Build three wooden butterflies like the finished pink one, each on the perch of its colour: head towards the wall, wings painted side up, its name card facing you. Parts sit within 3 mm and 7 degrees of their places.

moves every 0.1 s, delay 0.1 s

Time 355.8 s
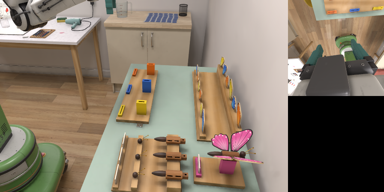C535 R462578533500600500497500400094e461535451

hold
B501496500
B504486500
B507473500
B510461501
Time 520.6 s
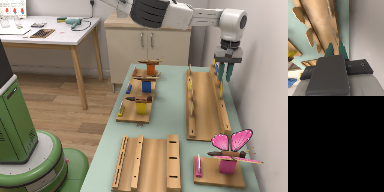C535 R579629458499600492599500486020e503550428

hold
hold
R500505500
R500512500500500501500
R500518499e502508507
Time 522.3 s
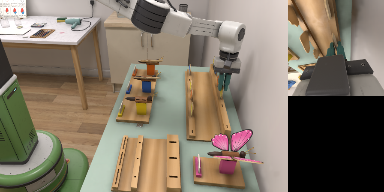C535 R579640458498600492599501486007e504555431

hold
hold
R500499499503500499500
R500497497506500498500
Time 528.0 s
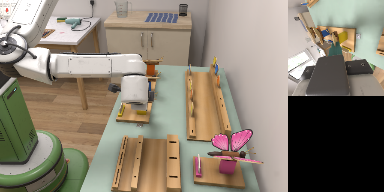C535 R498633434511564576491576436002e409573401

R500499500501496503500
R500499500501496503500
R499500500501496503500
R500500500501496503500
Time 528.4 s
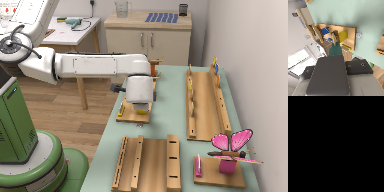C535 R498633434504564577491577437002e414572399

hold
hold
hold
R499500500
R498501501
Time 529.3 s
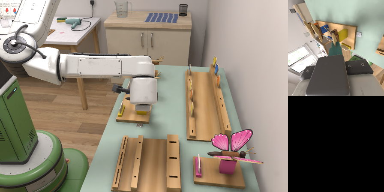C535 R498634435499563578491577437002e416572399

R500500500
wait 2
R501501501500498502500
R502502502501496503500
R502503502504497502500
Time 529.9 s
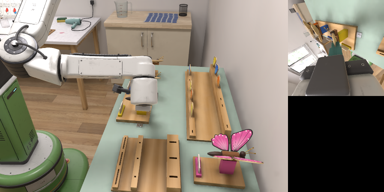C535 R498634435498563578491577437002e417572399

R501505503506500500500
hold
hold
R501503504500500500500
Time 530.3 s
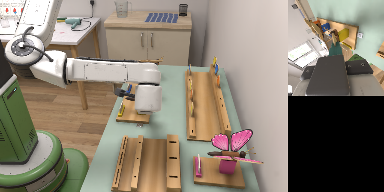C535 R498635435495558581491581442002e421573399

hold
hold
R499499501496503498500
R497495499493504497500
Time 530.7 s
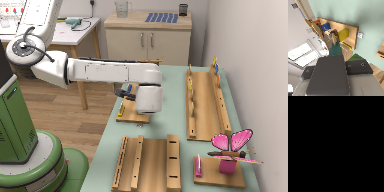C535 R498635435494557582491581442002e421573399

R497493497494503497500
R499495495498501499500
hold
R500499499
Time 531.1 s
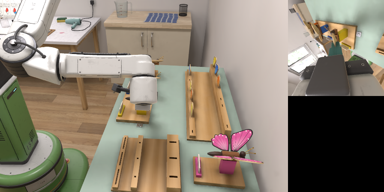C535 R498633434499563577492577437002e416571399

hold
hold
R500499500500499501500
R500499500500497502500
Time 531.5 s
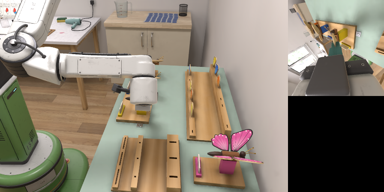C535 R498632433499563578491577437002e416571399

R501500500501496503500
R501500500501496504500
R501499500501496504500
R501499499501496504500
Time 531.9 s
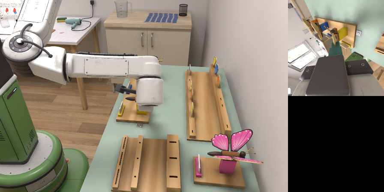C535 R498632433491562578491578437002e421570398

R501499500501496503500
R500499500500497502500
R500500500
R500500500500499501500
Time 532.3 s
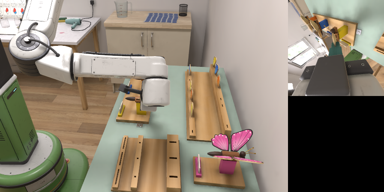C535 R498632433485561578491578438002e426569397

hold
hold
R499500500500499501500
R499500500500498502500
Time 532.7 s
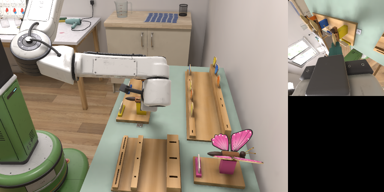C535 R498632433484561578491578438002e426569397

R500500501500496503500e512495497
R500500501500496504500
R500500500500496504500
R500500500500497503500
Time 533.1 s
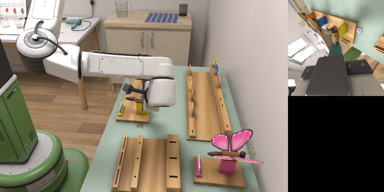C535 R498632433477560577490577437002e431568396

hold
hold
R499499500
hold
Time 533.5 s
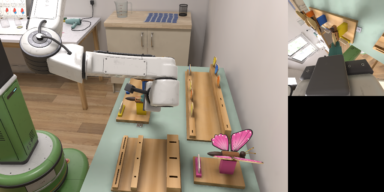C535 R498632433474559576490577437002e433567396

hold
R500500500500501499500
R500500500500503497500
R500500501499506495500
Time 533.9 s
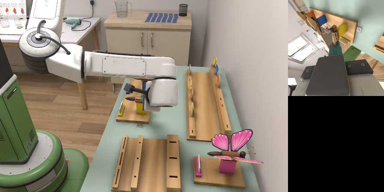C535 R498632433476559577490577437002e432567396

R500500501499507494500
R500500501499508493500
R500500501499508493500
R500500500499508493500
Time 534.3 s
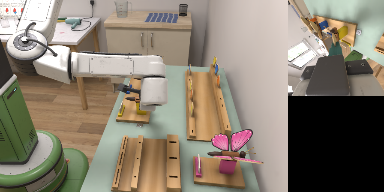C535 R498632434490562578491577437002e424569397

R500500500499508493500
R500500501499508494500
R500500501499507495500
R500500500499505496500
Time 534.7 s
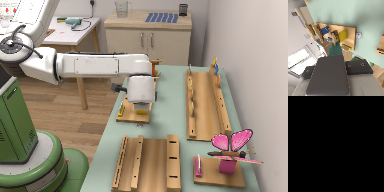C535 R498633434505564577490577437002e414572399

R500500500499503497500
R500500500
hold
hold
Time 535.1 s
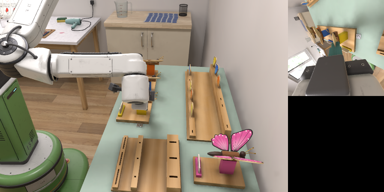C535 R498633434510565576491576436002e410573401

R499500501
R498502503
R499503504
R500504505
hold
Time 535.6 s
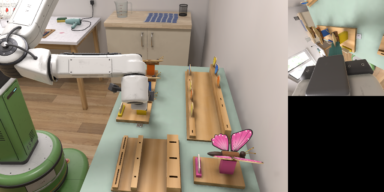C535 R498634435510565576491576436002e409573401

hold
R500501501
R500500500
R499498498
R499497497
hold
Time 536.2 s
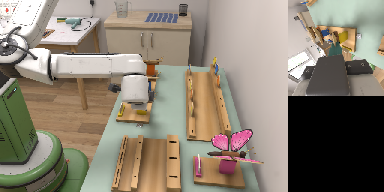C535 R498633435510565576491576436002e409573401

R500499499
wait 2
R500500501
R501501501
R501503503e501499500
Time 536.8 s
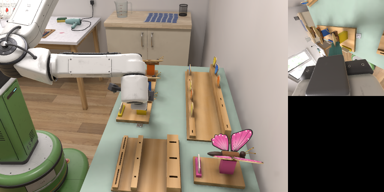C535 R498633434510565576491576436002e409573401

R501504505e501500500
hold
hold
hold
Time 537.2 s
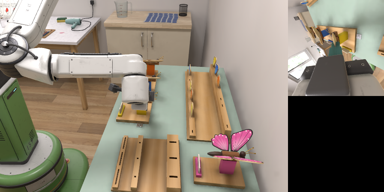C535 R498634435510564576491577436002e410573401

R500501501
R500499500
R499498498
R499497497
R500497497
hold
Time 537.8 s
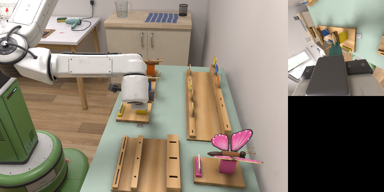C535 R498633434510565576491576436002e410572401

hold
hold
R500501501
R501502502
R501503504
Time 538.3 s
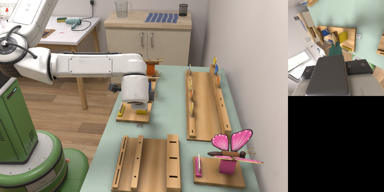C535 R498633434510565576491576436002e410572401

R501504505
hold
hold
hold
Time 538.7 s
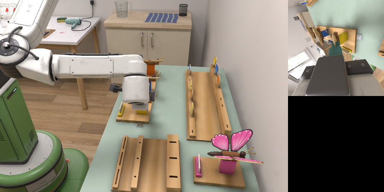C535 R498634436510565576491576436002e410573401

R500501502
R500502503501499500500
R500503502504499499500
R500504501506500498500
R500503501504501499500
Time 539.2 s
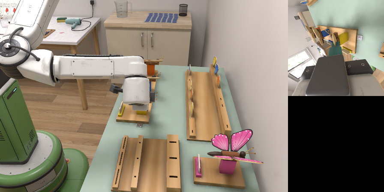C535 R499635436510563577492578438002e411575402

hold
R500500500500500500500
hold
hold
R500500501500500500513
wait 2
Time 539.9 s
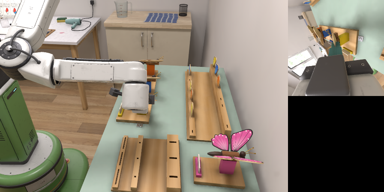C535 R499636436511559580492580441002e411576403

hold
hold
hold
R500499498
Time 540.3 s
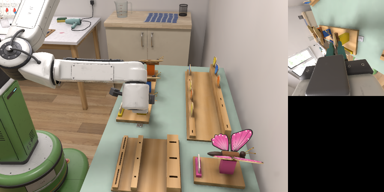C535 R499636437511559580492580441015e411576403

R499495493
R498490487
R498485482
R499483481499498499505
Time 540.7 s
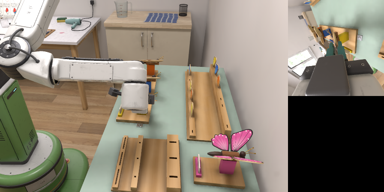C535 R498634434511559580492580441015e410575402

R503484490497495498500
R508486501496492496500
R514489513494489494500e518491492
R517491520493486493500
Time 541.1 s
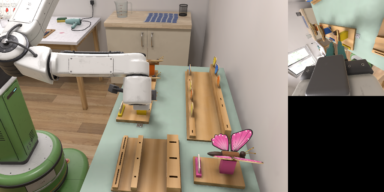C535 R499627429508562578499578438015e413571399

R519493524492485493500
R519494524492485493500
R519494524492485492500
R519495524492485492500
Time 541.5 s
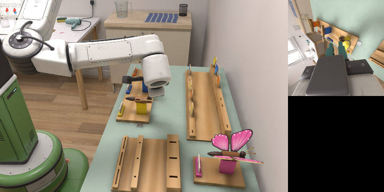C535 R507624439498570571521570431020e424568396

R520497524491485492500
R520499523491485492500
R520500523492485492500e535493501
R520501523492485493500
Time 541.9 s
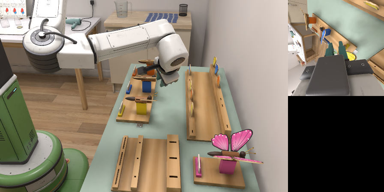C535 R516623449492580560544557431020e437566395

R520502523492485493500
R520503523492485492500
R520504523492485492500
R520505523491485492500
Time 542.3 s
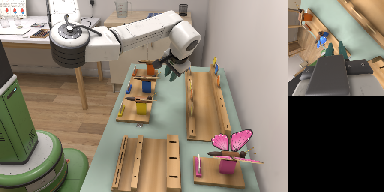C535 R525624459488587547565543437020e453564397

R521507523491485492500
R521508523492485492500
R521509523492485492500
R521510523492485492500
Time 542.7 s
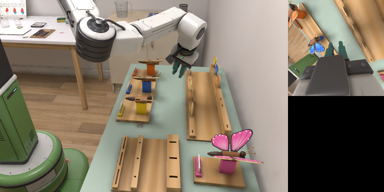C535 R534626469489594533582527450020e469563403

R522511523492485492500e534495520
R522512523492485492500
R521513522492485493500
R520514521492486493500
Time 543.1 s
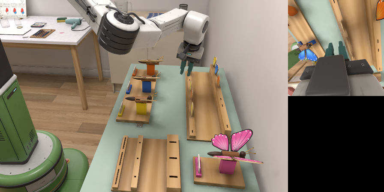C535 R544631478494598519594512468020e483561411

R517518518493489494500
R512521514495492495500
R507519508498495497500
R502514504
